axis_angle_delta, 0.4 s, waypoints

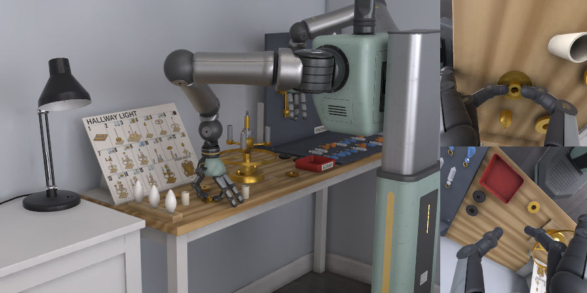R 482 -276 215, 0 -1 -100, -68 73 -1, 37, tips 0 -28 145, 23 103 129, 0 27 146, -23 102 129. L 464 208 2, 0 0 -100, 97 23 0, 17, tips 0 20 128, 23 -97 133, 0 -15 130, -23 -98 133. Base. Camera -858 1639 630, 65 -73 -23, -75 -67 0

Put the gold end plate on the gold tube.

right position: 0.0 0.0 0.0; rotation: 0.94 -0.34 -0.02 0.1; gripper: 3.7; thumb: 0.0 0.0 0.0; index: 0.0 0.0 0.0; middle: 0.0 -0.1 0.0; ring: 0.0 0.0 0.0
left position: 0.1 0.0 0.6; rotation: 0.18 -0.98 0.08 0.3; gripper: 0.2; thumb: 0.0 -0.5 -0.2; index: 0.0 0.7 0.6; middle: 0.0 0.9 -0.4; ring: 0.0 0.8 0.6
base: 0.0 0.0 0.0
